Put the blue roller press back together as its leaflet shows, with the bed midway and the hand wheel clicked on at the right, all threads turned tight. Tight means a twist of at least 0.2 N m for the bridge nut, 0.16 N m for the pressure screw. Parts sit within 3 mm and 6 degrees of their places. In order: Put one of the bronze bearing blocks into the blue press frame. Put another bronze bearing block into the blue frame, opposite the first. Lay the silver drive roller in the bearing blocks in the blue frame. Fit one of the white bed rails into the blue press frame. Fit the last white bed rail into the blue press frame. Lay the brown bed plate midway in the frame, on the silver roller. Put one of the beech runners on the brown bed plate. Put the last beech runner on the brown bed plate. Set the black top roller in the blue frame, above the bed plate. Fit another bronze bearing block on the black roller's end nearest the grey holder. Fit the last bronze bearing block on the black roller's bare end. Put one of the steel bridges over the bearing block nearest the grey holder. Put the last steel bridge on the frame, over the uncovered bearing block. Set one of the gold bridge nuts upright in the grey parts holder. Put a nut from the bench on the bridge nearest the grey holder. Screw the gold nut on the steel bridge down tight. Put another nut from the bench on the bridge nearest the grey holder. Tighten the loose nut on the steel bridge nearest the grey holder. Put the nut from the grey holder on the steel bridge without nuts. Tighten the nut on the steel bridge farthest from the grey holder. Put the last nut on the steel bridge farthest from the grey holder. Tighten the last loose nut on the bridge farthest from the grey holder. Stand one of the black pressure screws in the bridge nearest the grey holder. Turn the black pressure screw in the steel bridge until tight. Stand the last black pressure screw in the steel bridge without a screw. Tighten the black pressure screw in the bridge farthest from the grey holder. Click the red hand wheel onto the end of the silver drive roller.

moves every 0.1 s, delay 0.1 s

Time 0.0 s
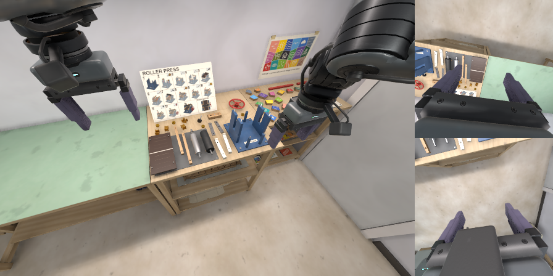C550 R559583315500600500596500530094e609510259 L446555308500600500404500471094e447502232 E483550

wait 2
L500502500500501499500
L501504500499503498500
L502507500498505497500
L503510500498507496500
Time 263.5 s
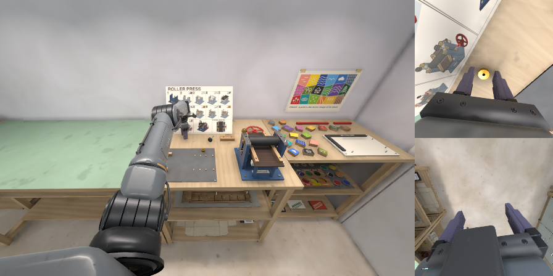C536 R574589152500600500512500401094e510515113 L460650453500600500539500408042e461565368 E583536

hold
L500500500500500500460
L500500500500500500460
L500500500500500500460
L500500500500500500463
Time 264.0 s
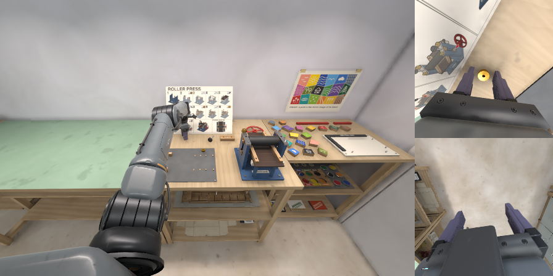C536 R574589152500600500512500401094e510515113 L460650453500600500539500408037e461565368 E583536

hold
hold
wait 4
L500489500
L503478498
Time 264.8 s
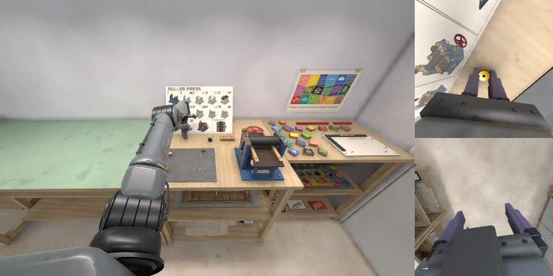C536 R574589152500600500512500401094e510515113 L460650453500600500539500408024e461565368 E583536

L512470492500498500500
L521469483500494501500
L529469476500490501500e503460488
L535472472499487500500e501464487
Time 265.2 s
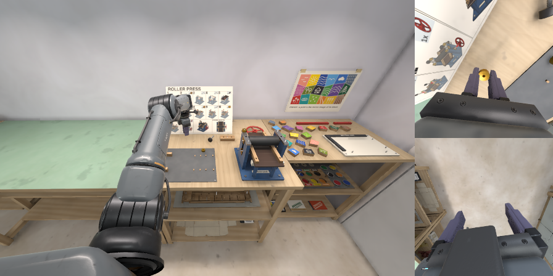C536 R574589152500600500512500401094e510515113 L465639449500600501543501410024e462552365 E583536

L538475469499484500500
L539477468499483500500
L540479468499483500500
L540480468499483500500
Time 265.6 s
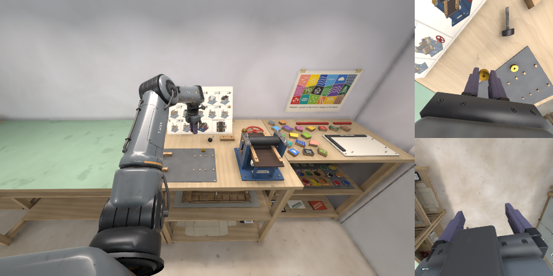C536 R574589152500600500512500401094e510515113 L481628436500600501562501422024e462537359 E583536

L540480468499483500500
L540481468500484500500
L540481468500484500500
L540480468500483500500
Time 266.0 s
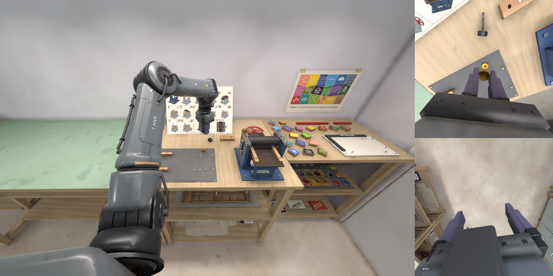C536 R574589152500600500512500401094e510515113 L498619422499600500580501440024e462529354 E583536

L540480468499483499500
L539480469499484499500
L539480468499484500500
L539479468500483500500
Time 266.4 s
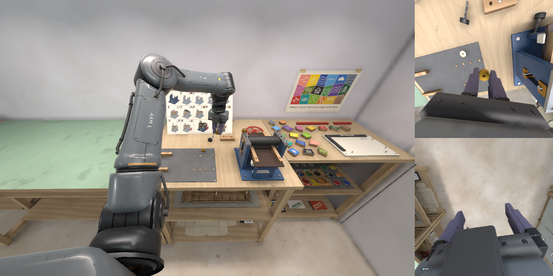C536 R574589152500600500512500401094e510515113 L518609406500600500594500466024e466524350 E583536

L539479469500483500500
L539480469499484500500
L539481469499486500500
L538483470500488500500
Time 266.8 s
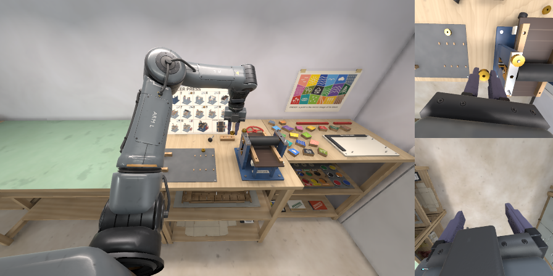C536 R574589152500600500512500401094e510515113 L533601393499600500599501487024e473521348 E583536

L532488474500492500500
L524494480500496500500
L514504489
L505511496
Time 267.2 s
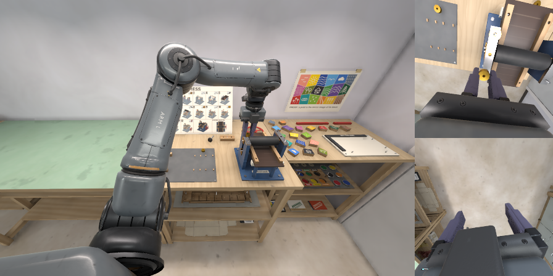C536 R574589152500600500512500401094e510515113 L547595382499600500600501500024e482519343 E583536

L500509500499500499500
hold
hold
L500500500
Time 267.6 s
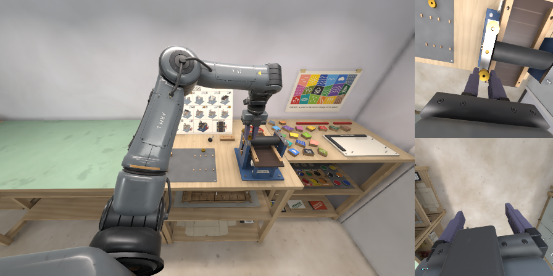C536 R574589152500600500512500401094e510515113 L549598381500600500600500501024e482520345 E583536

hold
hold
L500503500501500500500
L499506499
L499506499
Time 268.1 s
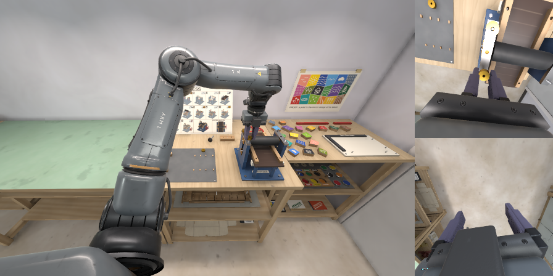C536 R574589152500600500512500401094e510515113 L549599381500600501600500501024e482520345 E583536

L500505500
hold
L500501500
hold
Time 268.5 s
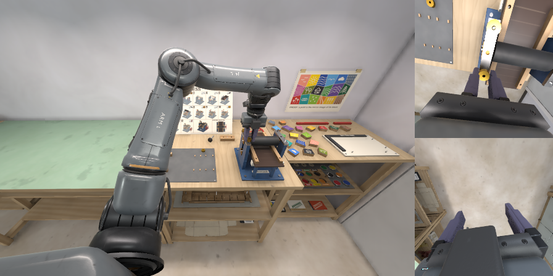C536 R574589152500600500512500401094e510515113 L548601381500600501600500501024e481521346 E583536

hold
L500504500
L500507500500503500500
L500505500500521500500
L500502500500541500500
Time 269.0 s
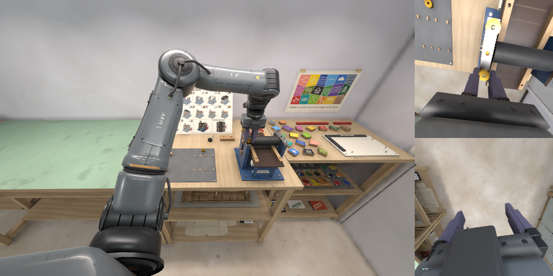C536 R574589152500600500512500401094e510515112 L548603381500600500600500495024e481522346 E583536

L500502500500549501500e501497496
L500502500500550501500
L500502500500550500500e500500499
L500502500500551500500e499503503
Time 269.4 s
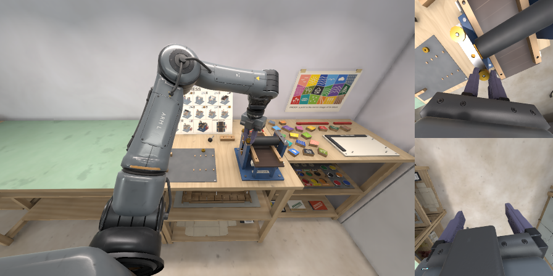C536 R574589152500600500512500401094e510515112 L548602381500600500571500430024e481520344 E583536

L500502500500551501500e501502502
L500502500500551500500e500500501
L500502500500551500500e500500500
L500502500500550501500e501501500
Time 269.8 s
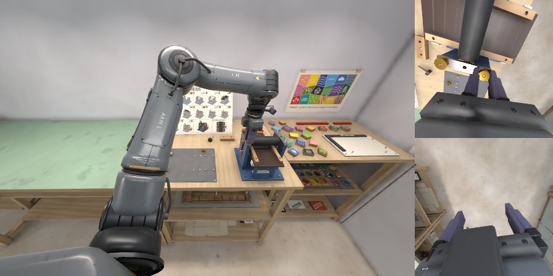C536 R574589152500600500512500401094e510515112 L548603381500600500501500400024e481520344 E583536

L500502500500550500500e500501501
L500502500500551500500e500501501
L500502500500551501500e501500499
L500502500500551500510
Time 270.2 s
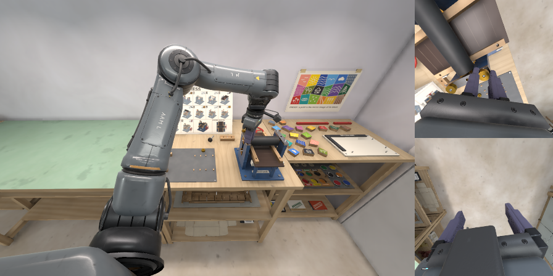C536 R574589152500600500512500401094e510515113 L548602381500600501432500427024e481520344 E583536

L500502500500551500509
L500502500500547501500
L500502500500529501500
L500501500500510500500
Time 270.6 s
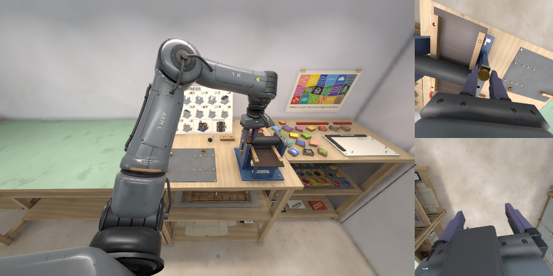C536 R574589152500600500512500401094e510515113 L548603381500600500401500488033e482517341 E583536

hold
hold
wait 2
L500500500500477500500
L500500500500454500500
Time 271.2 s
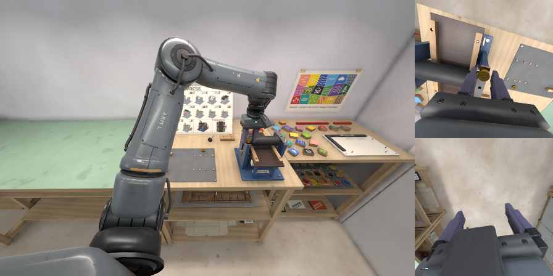C536 R574588152500600500512500401094e510515113 L548603381500600500400500492033e482516340 E583536

L500500500500446500500
L500500500500446500500e497513514
L500501500500446500500
L500501500500445500500
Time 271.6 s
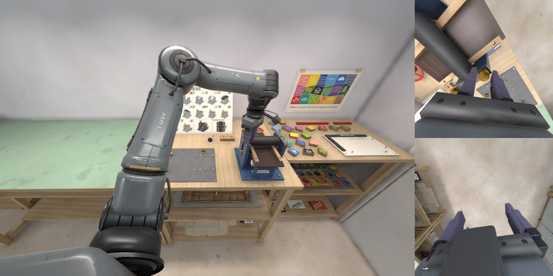C536 R574589152500600500512500401094e510515113 L548603381500600500434500425033e481521345 E583536

L500500500501445500500e499505504
L500499500501446500500e499500499
L500500500500446499500e499499499
L500500500500446499500e500499499
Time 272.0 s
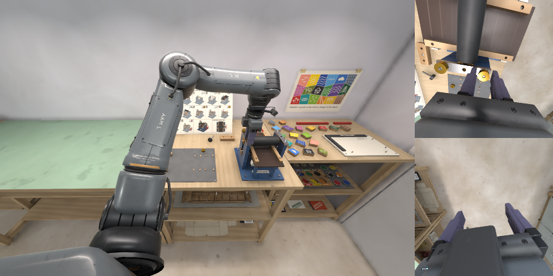C536 R574589152500600500512500401094e510515113 L548603381500600501511501401033e481523348 E583536

L500500500500445500500e500499499
L500500500500446500500
L500500500500446500500e500501501
L500500500500445500500e500497497
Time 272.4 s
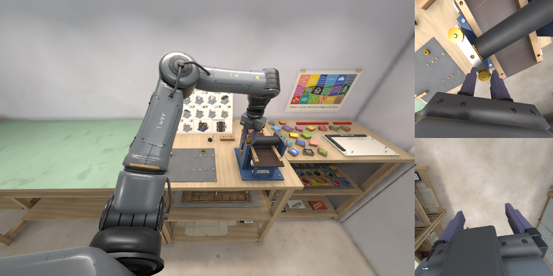C536 R574588152500600500512500401094e510515113 L548603381500600500587500450033e481524348 E583536

L500500500500445500500e500499499
L500500500500446499500e499500500
L500500500501446500500e499500500
L500500499500446500500e500500500
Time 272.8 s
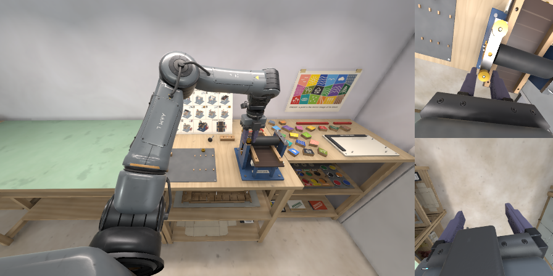C536 R574589152500600500512500401094e510515113 L548603381500600500598500521033e480523348 E583536

L501500500500445499500e500500500
L500500500500445500500e500500500
L500500500500446500500e501500500
L500500500500446500500e500500500
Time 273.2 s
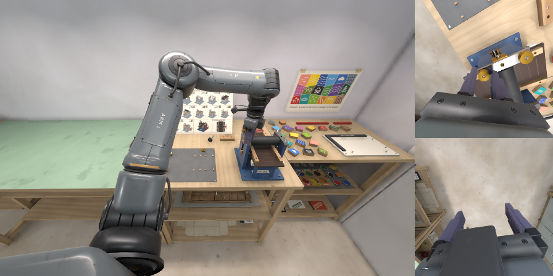C536 R574589152500600500512500401094e510515113 L548603381500600501550500587033e481523348 E583536

L500500500500445500500e499501501
L500500500500445499500e499500500
L500500500500445499500e499499499
L499500500500446500482e500500500
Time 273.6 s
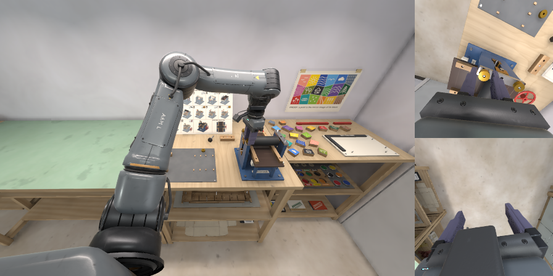C536 R574589152500600500512500401094e510515113 L549603381500600501469499595033e481524348 E583536

L500500500500446500500
L500500500500449500500e500502502
L500500500500468500500
L500500500500493500500
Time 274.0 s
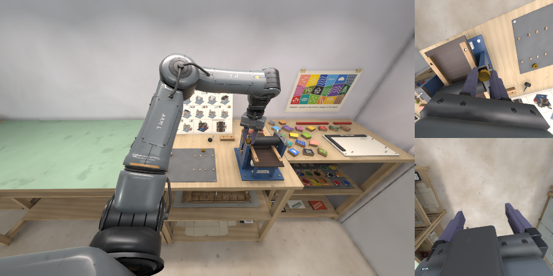C536 R574589152500600500512500401094e510515113 L548603381500600500410499543024e481524348 E583536

L500500500500522500500
L500500500500544500500
L500500500500553500500
L500500500500555500500
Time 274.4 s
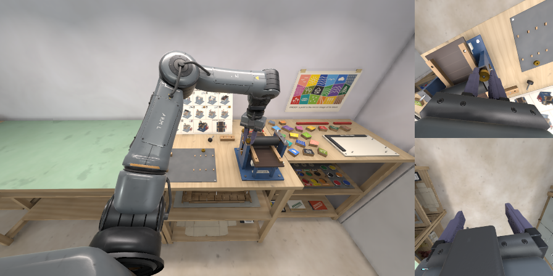C536 R574589152500600500512500401094e510515112 L548603381500600500423500564024e481523347 E583536

L500500500500555500500e502494494
L500500500500555501500e501499498
L500500500500554501500e501502501
L500500500500554500500
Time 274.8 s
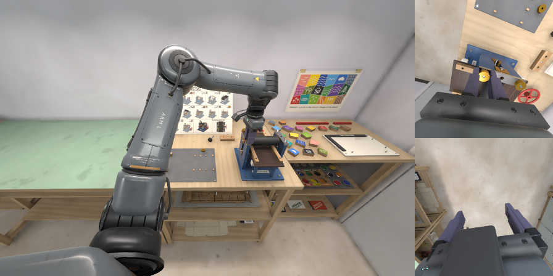C536 R574589152500600500512500401094e510515113 L548603381500600501496499600024e481520345 E583536

L500500500500555500500e501498498
L500500500500555501500e501502501
L500499500500554501500e500502502
L500499500500554500500e500500500
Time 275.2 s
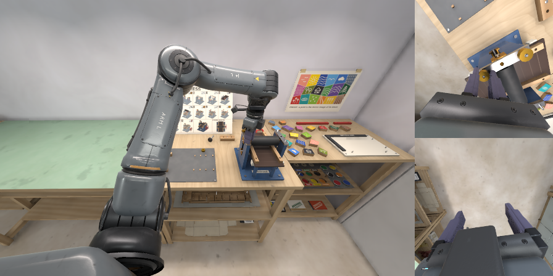C536 R574588152500600500512500401094e510515113 L548603381500600501572500570024e481520345 E583536

L500499500500555501500e501499499
L500499499500555501500e501499499
L500499499500555501500e501499499
L500499499500554501500e501499499
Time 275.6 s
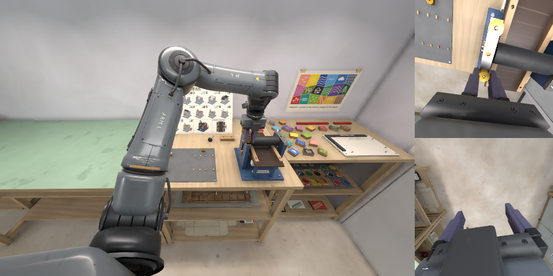C536 R574589152500600500512500401094e510515113 L548603381500600501600500494024e481520345 E583536

L500499500499554501500e501500500
L500499500499555501500e501501500
L500499500500555500500e500499498
L500499500500554500500e499499498
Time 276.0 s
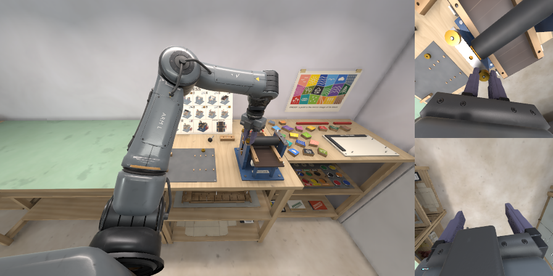C536 R574589152500600500512500401094e510515113 L548603381500600500562501422023e481521345 E583536

L500499500500554500500e500500500
L500499500500555501500e500499500
L500499500500555501500e500499500
L500499500500554500500e500501501
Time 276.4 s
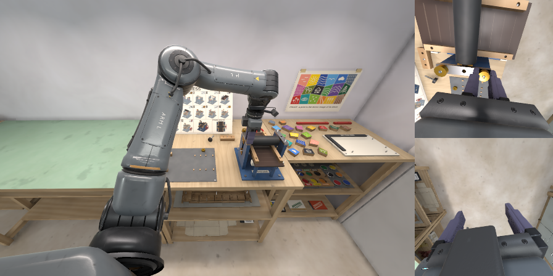C536 R574588152500600500512500401094e510515113 L548603381500600501483501401023e481520345 E583536

L500499500500555500500
L500499500500555501510e502492491
L500499500500555501509
L500499500500550501500
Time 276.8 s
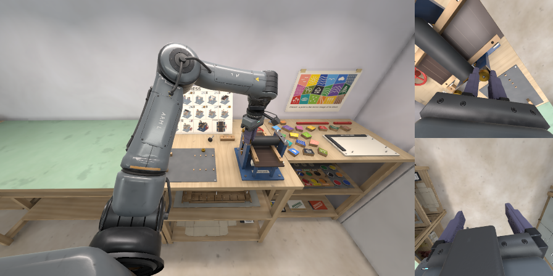C536 R574588152500600500512500401094e510515113 L548603381500600501416500446023e482519343 E583536

L500499500500531500500
L500500500500511500500
L499500500
hold
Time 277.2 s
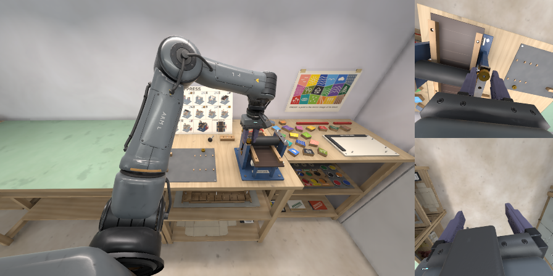C536 R574589152500600500512500401094e510515113 L549603381500600501400500493032e482516340 E583536

hold
hold
L500500500500476500500
L500500500500453500500
L500501500500446500500
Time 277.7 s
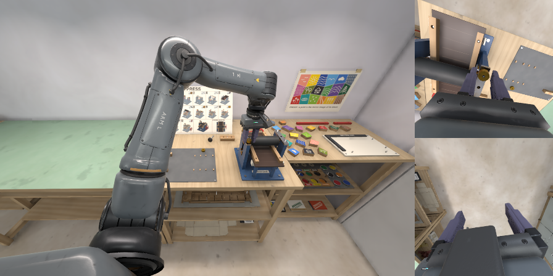C536 R574589152500600500512500401094e510515113 L548603381500600501402500478032e482516341 E583536

L500501500500446500500
L500500500500446500500e497513513
L500500500500446499500
L500500501500446500500e498508507
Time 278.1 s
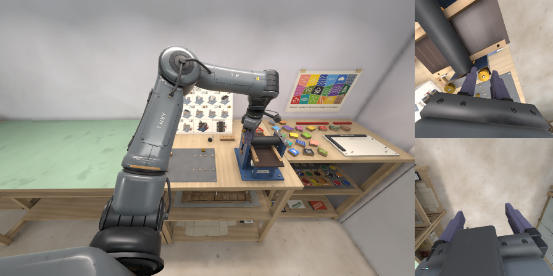C536 R574589152500600500512500401094e510515113 L548603381500600500450500413032e481521346 E583536

L500500500500446500500e501502501
L501500499500445500500e500499499
L500500500500445500500e500499499
L500500501501446500500
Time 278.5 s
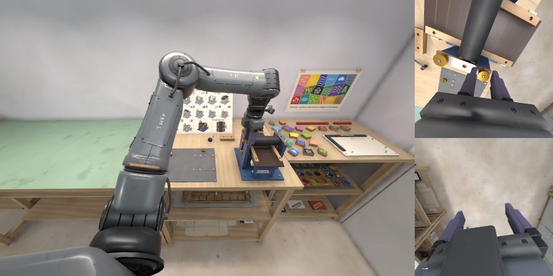C536 R574589152500600500512500401094e510515113 L548603381500600500532500405032e481523348 E583536

L500500500501446500500e499501500
L500500500500446499500e500497497
L500499500500445499500
L500500500500445500500e500500500
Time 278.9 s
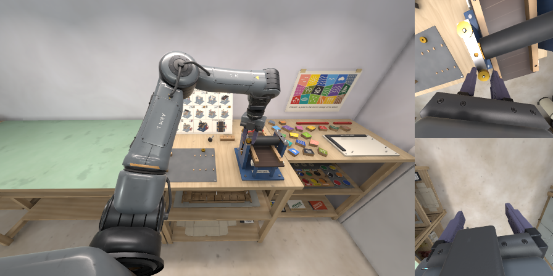C536 R574588152500600500512500401094e510515113 L548603381500600501591500459032e481523347 E583536

L500500500500446500500e501498499
L500500500500446500500e500499500
L500500500500445500500e500499499
L500500500500445500500e500500499
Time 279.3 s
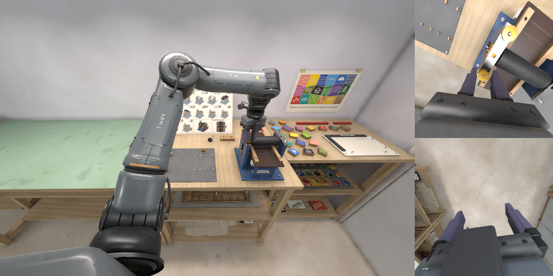C536 R574589152500600500512500401094e510515113 L548603381500600501591500541032e481524348 E583536

L500500499500446499500e499500500
L500500500500446499500e499500500
L500500500500445500500e500500500
L500500500500445500500e501500500
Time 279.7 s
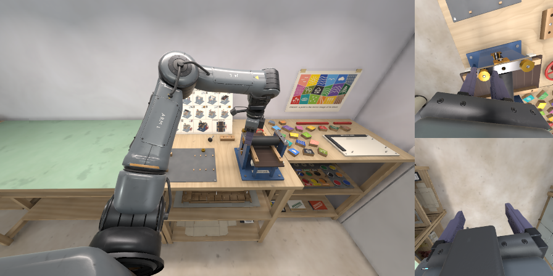C536 R574588152500600500512500401094e510515113 L548603381500600501531499595032e480523348 E583536

L500500500500446500500e500499499
L500500500500446500500e500501501
L500500500500445499483e499500500
L500500500500445499500
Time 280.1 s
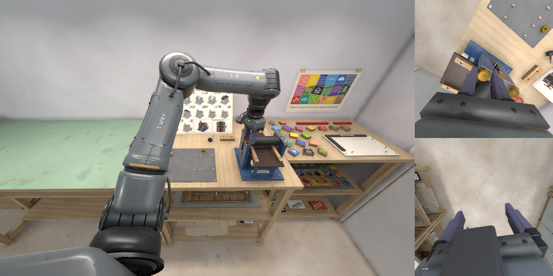C536 R574589152500600500512500401094e510515113 L548603381500600501450499587032e481524348 E583536

L500500500500450500500
L500501500500469500500
L500501500500493500500
L500501500500522500500
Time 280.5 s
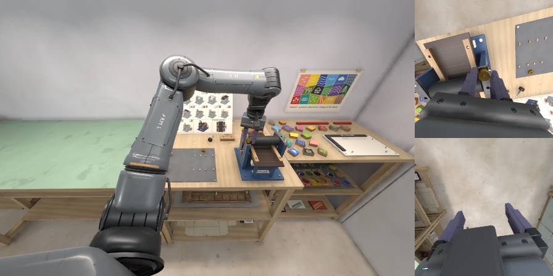C536 R574588152500600500512500401094e510515113 L548603381500600501406500535024e480526350 E583536

L500501500500544500500
L500501500500553500500e502487489
L500500500500555501500
L500500500500555501490e503492492
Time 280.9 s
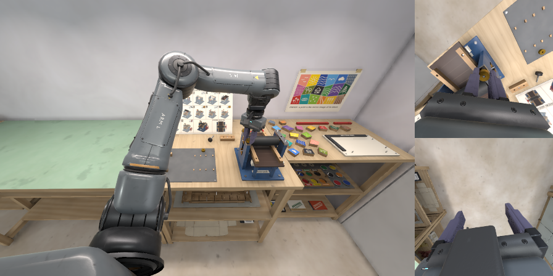C536 R574589152500600500512500401094e510515113 L548603381500600501438500578023e480522347 E583536

L500500500500554501500e501497497
L500500500500555500500e500499500
L500500500500555500500e499500500
L500500500500554500500e500500499
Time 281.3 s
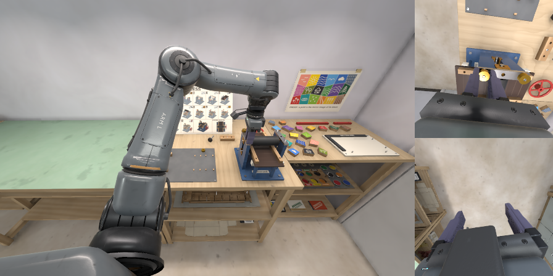C536 R574589152500600500512500401094e510515113 L548603381500600500517500599023e481520345 E583536

L500500500500554500500e500499499
L500500500500555501500e500501501
L500500500500555501500e500502502
L500500500500554500500
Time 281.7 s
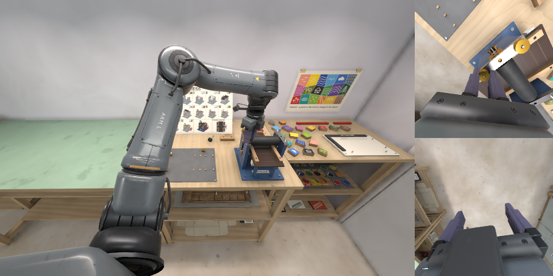C536 R574588152500600500512500401094e510515113 L548603381500600501585500553023e481520345 E583536

L500500500500555500500e500498498
L500500500500555501500e500502502
L500500500500554501500e500501501
L500500500500554500500e500500500
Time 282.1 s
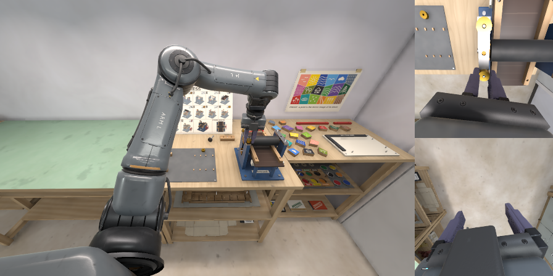C536 R574589152500600500512500401094e510515113 L548603381500600500596500473022e481520345 E583536

L500500500500555500500e499501501
L500500500500555500500e500499499
L500500500500555500500e501498498
L500500500500554501500e501501500
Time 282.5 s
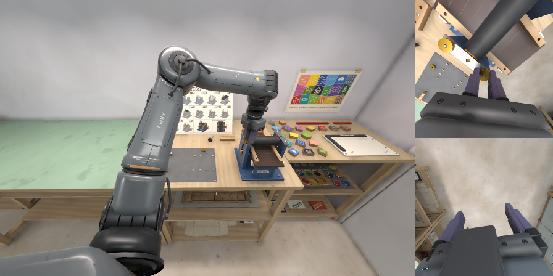C536 R574589152500600500512500401094e510515113 L548603381500600500544500410022e481520345 E583536

L500500500500554501500e501502502
L500500500500555500500e500499499
L500500500500555500500e500499499
L500500500500554500500e500500500
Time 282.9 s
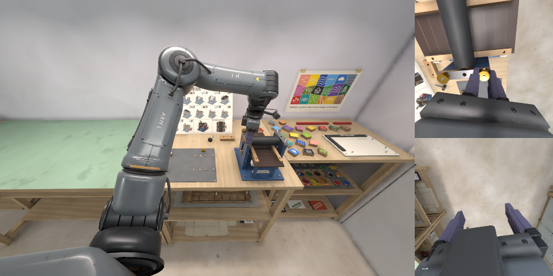C536 R574589152500600500512500401094e510515113 L548603381500600501463501407022e481520345 E583536

L500500500500554501510e501499499
L500500500500555501500
L500500499500551501500
L500500499500531500500
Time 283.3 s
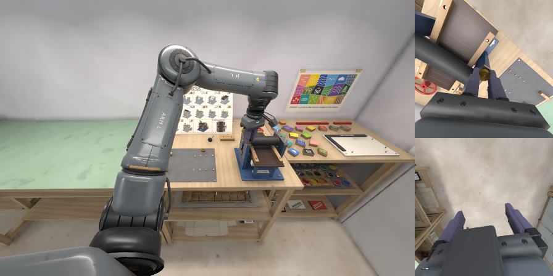C536 R574589152500600500512500401094e510515113 L548603381500600501406500465025e481519343 E583536

L500499500499511500500
hold
hold
hold
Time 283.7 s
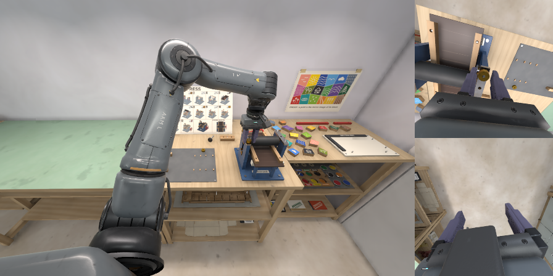C536 R574589152500600500512500401094e510515113 L548603381500600500400500493032e482517341 E583536

hold
L500500501501476500500
L500500500501453500500
L500501500500446500500
